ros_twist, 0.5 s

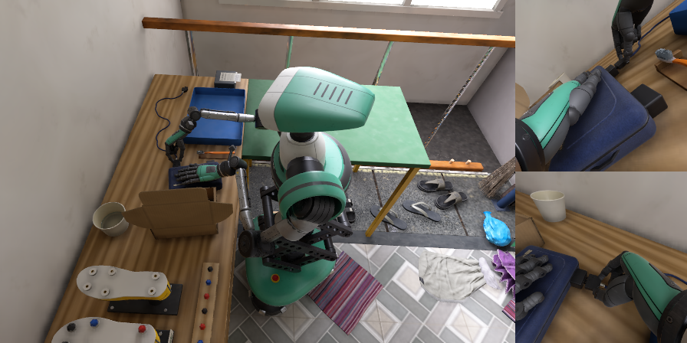R 524 -247 26, -5 51 -86, 100 8 0, 7, tips 14 33 124, 15 66 125, 7 44 70, -10 41 62, -21 40 56. L 421 -136 -1, 38 -4 -93, -92 6 -38, 30, tips 55 -104 74, 27 -143 97, 4 -154 101, -18 -145 97, -40 -122 85. Base. Camera 282 667 1094, -9 -61 -79, -99 10 3

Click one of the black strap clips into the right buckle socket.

right_twist: {linear: {x: -0.002, y: 0.012, z: -0.001}, angular: {x: 0.00, y: 0.00, z: -0.04}}
right_gripper: {position: 0.000}
right_thumb: {thumb_x: 0.003, thumb_y: 0.025, thumb_z: -0.012}
right_index: {index_x: 0.004, index_y: -0.025, index_z: -0.010}
right_middle: {middle_x: 0.000, middle_y: 0.000, middle_z: -0.009}
right_ring: {ring_x: 0.000, ring_y: 0.002, ring_z: -0.007}
right_little: {little_x: -0.002, little_y: 0.002, little_z: -0.008}
left_twist: {linear: {x: 0.000, y: 0.000, z: 0.000}, angular: {x: 0.00, y: 0.00, z: 0.00}}
left_gripper: {position: 0.015}
left_thumb: {thumb_x: 0.000, thumb_y: 0.000, thumb_z: 0.000}
left_index: {index_x: 0.000, index_y: 0.000, index_z: 0.000}
left_middle: {middle_x: 0.001, middle_y: 0.002, middle_z: -0.002}
left_ring: {ring_x: 0.000, ring_y: 0.004, ring_z: 0.001}
left_little: {little_x: 0.000, little_y: 0.000, little_z: 0.000}
cmd_vel: {linear: {x: 0.000, y: 0.000}, angular: {z: 0.000}}
